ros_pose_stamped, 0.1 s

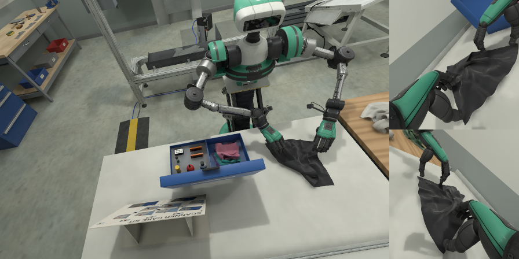R 484 18 893, 21 12 -97, 81 54 24, 65, tips 15 7 124, 21 86 125, 4 86 125, -13 86 122, -28 89 109. L 524 217 897, 20 -14 -97, -80 54 -25, 64, tips 15 -8 124, 21 -87 125, 4 -86 126, -13 -86 121, -27 -89 109. Base. Camera 974 -364 1781, -62 -4 -78, 12 98 -14
right_pose: {position: {x: 0.4841, y: 0.0185, z: 0.8932}, orientation: {x: 0.469, y: 0.875, z: 0.105, w: 0.064}}
right_gripper: {position: 0.0645}
right_thumb: {thumb_x: 0.0146, thumb_y: 0.0068, thumb_z: 0.1240}
right_index: {index_x: 0.0213, index_y: 0.0863, index_z: 0.1251}
right_middle: {middle_x: 0.0040, middle_y: 0.0864, middle_z: 0.1252}
right_ring: {ring_x: -0.0127, ring_y: 0.0864, ring_z: 0.1217}
right_little: {little_x: -0.0279, little_y: 0.0886, little_z: 0.1094}
left_pose: {position: {x: 0.5242, y: 0.2170, z: 0.8966}, orientation: {x: -0.464, y: 0.877, z: -0.111, w: 0.058}}
left_gripper: {position: 0.0636}
left_thumb: {thumb_x: 0.0147, thumb_y: -0.0077, thumb_z: 0.1245}
left_index: {index_x: 0.0214, index_y: -0.0865, index_z: 0.1253}
left_middle: {middle_x: 0.0039, middle_y: -0.0861, middle_z: 0.1255}
left_ring: {ring_x: -0.0128, ring_y: -0.0865, ring_z: 0.1215}
left_little: {little_x: -0.0273, little_y: -0.0889, little_z: 0.1093}
base: {forward: 0.0000, left: 0.0000, turn_left: 0.000}

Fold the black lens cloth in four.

right_pose: {position: {x: 0.4857, y: 0.0185, z: 0.8858}, orientation: {x: 0.469, y: 0.875, z: 0.105, w: 0.064}}
right_gripper: {position: 0.0647}
right_thumb: {thumb_x: 0.0147, thumb_y: 0.0064, thumb_z: 0.1244}
right_index: {index_x: 0.0213, index_y: 0.0855, index_z: 0.1256}
right_middle: {middle_x: 0.0041, middle_y: 0.0857, middle_z: 0.1254}
right_ring: {ring_x: -0.0127, ring_y: 0.0858, ring_z: 0.1217}
right_little: {little_x: -0.0278, little_y: 0.0886, little_z: 0.1094}
left_pose: {position: {x: 0.5265, y: 0.2163, z: 0.8882}, orientation: {x: -0.465, y: 0.877, z: -0.111, w: 0.058}}
left_gripper: {position: 0.0639}
left_thumb: {thumb_x: 0.0148, thumb_y: -0.0074, thumb_z: 0.1245}
left_index: {index_x: 0.0213, index_y: -0.0866, index_z: 0.1256}
left_middle: {middle_x: 0.0039, middle_y: -0.0862, middle_z: 0.1255}
left_ring: {ring_x: -0.0127, ring_y: -0.0866, ring_z: 0.1215}
base: {forward: -0.0002, left: 0.0001, turn_left: 0.000}
